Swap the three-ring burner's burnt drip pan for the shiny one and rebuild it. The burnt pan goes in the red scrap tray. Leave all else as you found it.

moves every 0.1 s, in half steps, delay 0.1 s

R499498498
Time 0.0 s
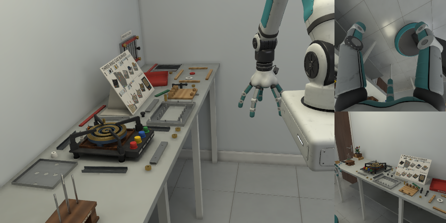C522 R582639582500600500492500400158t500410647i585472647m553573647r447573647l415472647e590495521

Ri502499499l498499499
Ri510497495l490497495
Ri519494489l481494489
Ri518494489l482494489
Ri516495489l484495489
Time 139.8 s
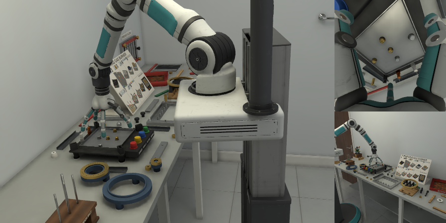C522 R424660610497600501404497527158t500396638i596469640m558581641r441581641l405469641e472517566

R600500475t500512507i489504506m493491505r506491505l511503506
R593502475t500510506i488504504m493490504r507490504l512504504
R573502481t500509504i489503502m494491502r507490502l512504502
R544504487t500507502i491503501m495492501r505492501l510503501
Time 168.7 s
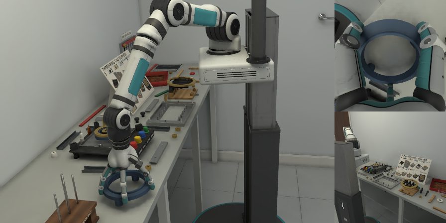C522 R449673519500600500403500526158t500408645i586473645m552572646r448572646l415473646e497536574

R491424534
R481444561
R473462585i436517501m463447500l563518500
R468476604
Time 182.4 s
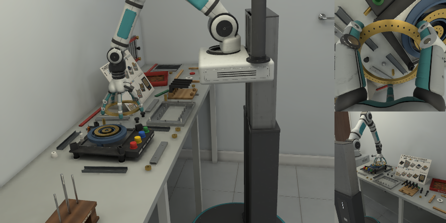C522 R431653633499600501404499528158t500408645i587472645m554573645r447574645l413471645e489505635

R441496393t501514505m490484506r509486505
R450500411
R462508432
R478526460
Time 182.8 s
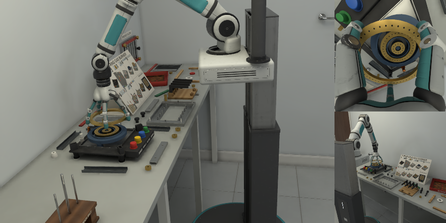C522 R421654615500600500404500528158t500408645i587472645m554574645r447574645l413471645e485510626

R488540481500500500500
R497540495
R500532500498500501500
R501516502t501514505l519504506
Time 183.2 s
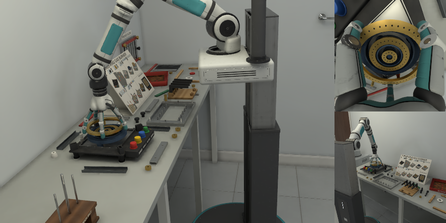C522 R418663610500600500404500528158t500408645i587472645m554574645r447574645l413471645e479519622

Rt501514505
Rt501514505
Rt501515505r509487505
Rt501515505
Rt501515505
R503496505t501515505
Rt501515505
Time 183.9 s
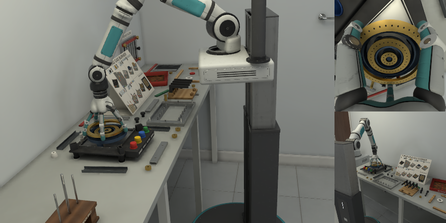C522 R418664610500600500404500528158t500408645i587472645m554573645r446573645l413471645e479519622

Rt501515505
Rt501515505
Rt501515505
Rt501515505i478505507r508487505
R504498502t501515505
R504500502t501515505
R505504504t501515505
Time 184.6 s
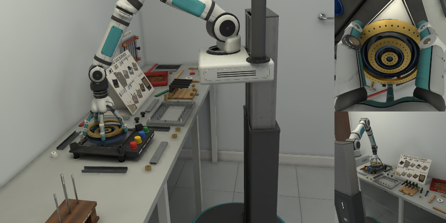C522 R418664611500600500404500528158t500408645i587472645m554574645r446574645l413471645e479519623

R504506502t501515504m490485505
R504506502t501515504
R503506501t501515505r509488505
R503506501t501515505
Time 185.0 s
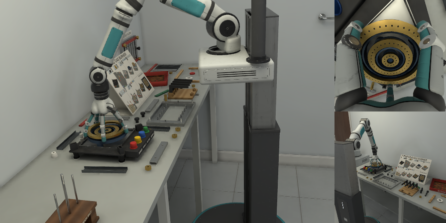C522 R419666611500600500404500528158t500408645i587472645m554574645r446574645l413471645e478520622

R504506502t501515505
R502504503t501515505
Rt501515505i477504507
Rt501515505
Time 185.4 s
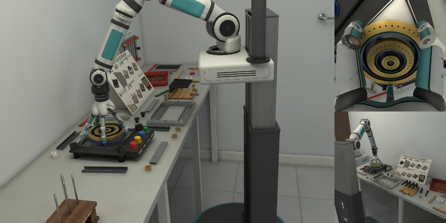C522 R419668611500600500404500528158t500408645i587472645m554574645r446574645l413471645e477521622

Rt501515505m491484506
Rt501515505
R503500501t501508503i487502504m495491503r505493503l510502504
Rt500501500i499500500m499499500r500499500l501500500
R501500502500500500500t500499500i501500500m500501500r499500500l499500500
Rt500499500r500500501
Rt500500499i501500500m500500501r500501501l500500499
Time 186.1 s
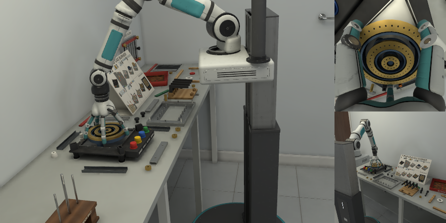C522 R419668611500600500404500528158t500405644i590471644m555575644r445575644l411470644e477522623

Rt500500499m500500501r500501500
Rt500497497i503499497m502503498r498503498l497499497
Rt500495497i504499496m503505496r497504496l494498496
R504494502t500497499r498503497
R504482502i501499499m501502498l497500499
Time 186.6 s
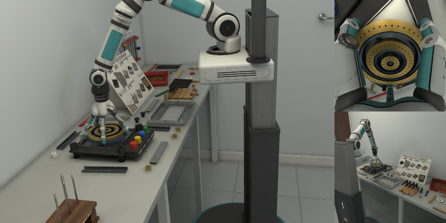C522 R419668611500600500404500528158t500402641i593470642m557579643r443579643l407469641e477522622

R503466501t500501501i499500501r501500500l500501501
R503450501m499499501r501499501l502501502
R512444500
R527444495m500499501
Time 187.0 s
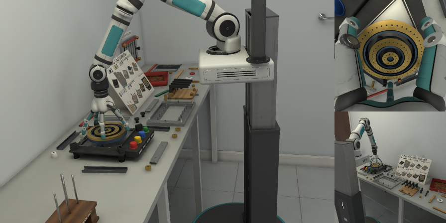C522 R419660611500600500404500528158t500402642i593470642m557580642r443579642l406470642e481515623

R539454490
R541466491
R535482495
R522500498
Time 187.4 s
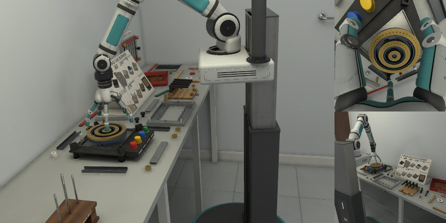C522 R426652609500600500404500528158t500403642i592470642m558579642r443579643l407470642e487508623

R509508499
R504506500
hold
hold
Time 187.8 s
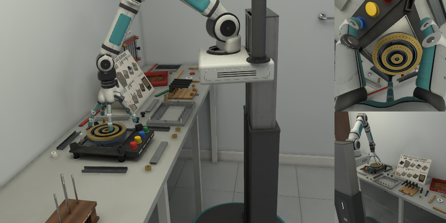C522 R428653608500600500404500528158t500403642i592470642m558579642r443579643l407470642e488508622

hold
Ri501500500l499500500
Rt500502501i506498497m499498501r501499501l494498497
Rt500505503i513496493m497496503r502496503l491497495
Rt500506504i517494489m496495504r503495504l486496492
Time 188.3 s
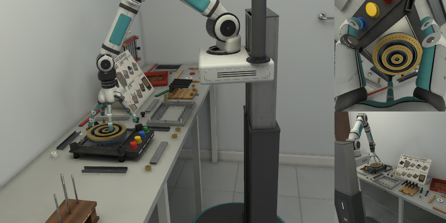C522 R429653608500600500404500528158t500404643i598468640m557578643r444578643l403469640e488508622

Rt500506503i514495490m496495503r503495503l485495489
Ri509497493
Rt500502501l494498494
hold
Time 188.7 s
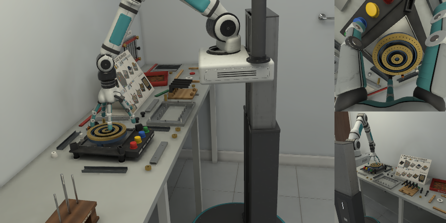C522 R429653608500600500404500528158t500410646i612463629m553573646r447573646l389464630e488508622

hold
R503482505t500503500m498497500r502497500
R504468510500498500500t500506500m496494500r504494500
R511464526500494500500t500509500m494492500r506492500
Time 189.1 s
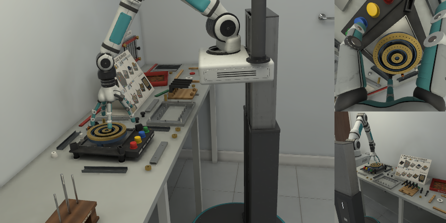C522 R428650609500600500404500528158t500412647i613463629m552571646r448571647l388464629e488507622

R520468544500490500500t500510500m493491500r506492500
R531482573500482500500t500509500m493491500r506492500
R541496597500476500500t500507500m493491500r507491500
R546502613500472500500t500506500m493491500r507491500
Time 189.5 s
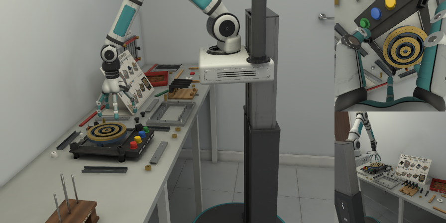C522 R435646623500600500401500515132t500425647i613463629m543559646r456560647l388464629e494500630

R549502618500470500500t500506500m493491500r507491500
R551502621500468500500t500506500m493490500r507491500
R551502621502468499500t500507500m493490500r507491500
R551502621502468499500t500508500m493490500r507490500
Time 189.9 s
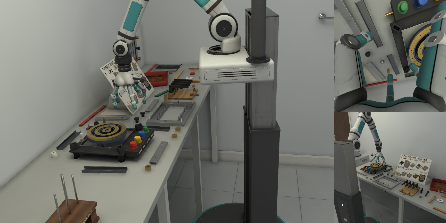C522 R445646649500600499400500492109t500432647i613463629m535548646r465549647l388464629e498497643

R550502619503470501500t500509500m493490500r507490500
R550502619503470501500t500509500m493490500r507490500
R551504621502468499500t500509500m493490500r507490500
R551504621502468499500t500508500m493490500r507490500
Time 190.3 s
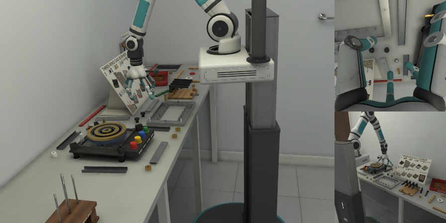C522 R455647671500600499404500472087t500442647i613463629m528538647r471539647l388464629e502496653

R551504621502470499500t500509500m493490500r507490500
R549504620502470499500t500510500m493490500r507490500
R549504620503468501500t500511500m493490500r507490500
R550502622503468501500t500512500m493490500r507490500
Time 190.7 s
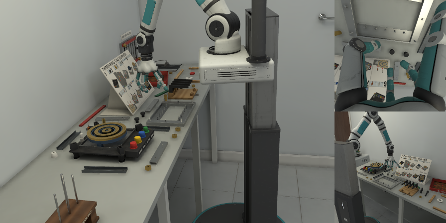C522 R467648700500600499415499447058t500454647i613463629m519526647r480527647l388464629e508498670

R551502621502468499500t500512500m493490500r507490500
R550504619502470499500t500512500m494491500r507490500
R550504619502470499500t500511500m497495500r504495500
R549502620502468499500t500511499m497497499r503495499
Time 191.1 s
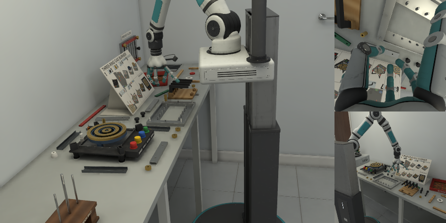C522 R477649726500600499429499429032t500469647i613463629m512516647r488517647l388464629e514502683

R550502619502468499500t500511499
R550502619503468501500t500507499r501498499
R550502619503470501500t500503498i499500501m497496498r503496498l500500501
R549502618502470499500t500500501i500500499m500499500r501500500
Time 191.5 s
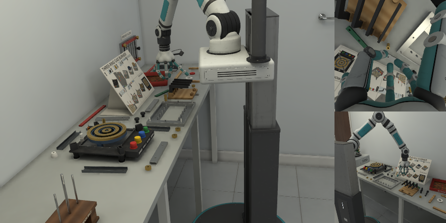C522 R488650752500600500448500415022t500479646i613463629m510514646r489514646l387463629e520509695

R550502615502468499500t500503501
R547504610501470502500t500502501i501500499
R543506600501474502500t500501499m500500501r500499500
R533518576502480499500t500505497i502500499m497496498r503496498l501500501
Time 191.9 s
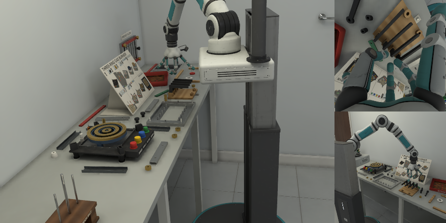C522 R497651774499600499466499406020t500481647i610464632m510514646r490514646l387463629e524517704

R522532550502486499500t500502500i504499496m500501500r499500500l500500499
R511538526i502499498m501501500
R506534510503498501500
R503518501m501501501
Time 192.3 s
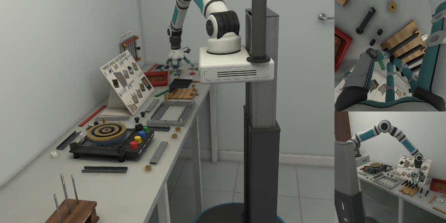C522 R501659784500600499474499403018t500483646i613463629m510514646r490513646l391464632e526529712

Rr500501500l498499498
R500498496l498499498
hold
Rl496499496
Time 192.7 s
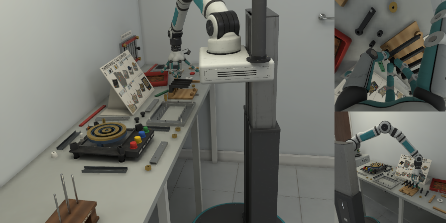C522 R501660784500600500474500403019t500482646i613463629m510514647r490514646l392465633e526529712

hold
hold
R500498496l498499498
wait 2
Rl496499496
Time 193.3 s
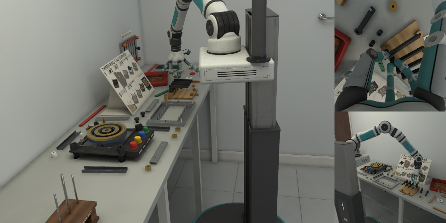C522 R501660784500600500474500403019t500482646i613463629m510514647r490514646l391465633e526529712

hold
R502504496
R504520495
R505530497
R503530498
R501522497
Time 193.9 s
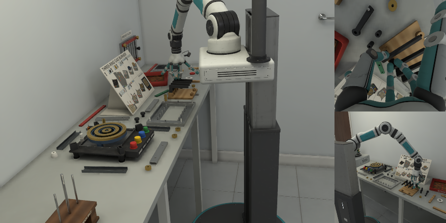C522 R502665784500600500474500403019t500482646i613463629m510514647r490514646l391465633e525532714

hold
hold
Rt500501500m499498500r500499500
Rt500505500m497496500r502497500
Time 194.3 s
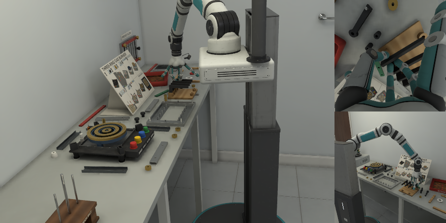C522 R501667783500600500474500403019t500482646i613463629m510514647r490514646l391465633e525533714

hold
Rt500505500m496495499r503497500
Rt500505500m496495499r503497500
Rt500505500r503497500
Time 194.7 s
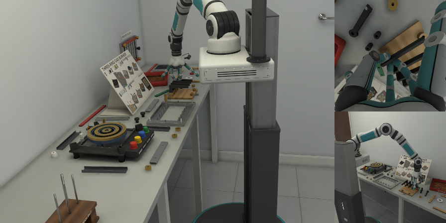C522 R501667783500600500474500403010t500487647i613463629m507510647r492511646l391465633e525533714

Rt500499500m500500499r503496500
Rt500499499m500500499r503496500
Rt500506497m497495498r502497498
Rt500515493i497501502m492490494r506492494l499499499
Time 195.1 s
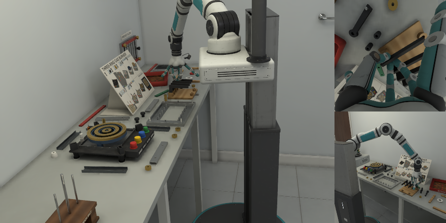C522 R501667783500600500474500403009t500487647i613463629m508510647r493509648l391465633e525533714

Rt500521488i494502505m489485490r509488489l502500501
Rt500520487i494502505m488484488r510486488l504501504
R501496497i494502505l505502504
R501482497i494502505m489484488l504502503
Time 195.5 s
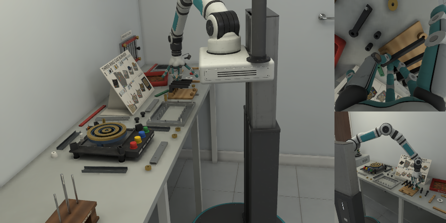C522 R501667783500600500474500403005t500490647i607465634m506509647r494509646l395466636e525533714

R501466497i494502505l504502503
R502448499i494502504r510486489l505502503
R502438499i494502504l505502503
R501442497i494502504l504501503
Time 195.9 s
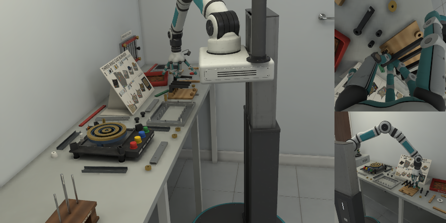C522 R501658784500600500474500403005t500490647i599467640m506509647r494509646l402468641e526527711

R501456497i494502504l505501503
R502476499
R502490499l500500499
Rl500500499
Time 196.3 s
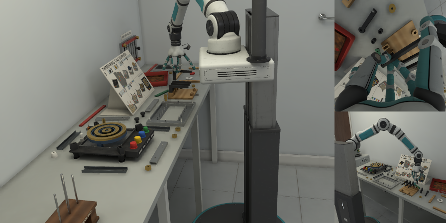C522 R502652783500600500474500403005t500490647i594469643m506509647r494509646l406469644e527524710

Rm489483487l501501500
R501494497l505502502
R501482497
R497470492
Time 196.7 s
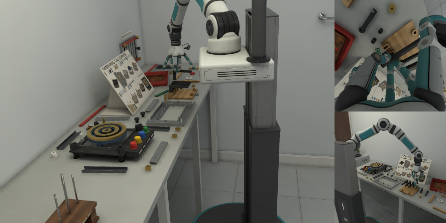C522 R501652783500600500474500403005t500490647i593469644m506509647r494509646l408470644e527523709

R491462477500504500500
R485460460499506498500
R473472434499508498500
R461488411499512498500
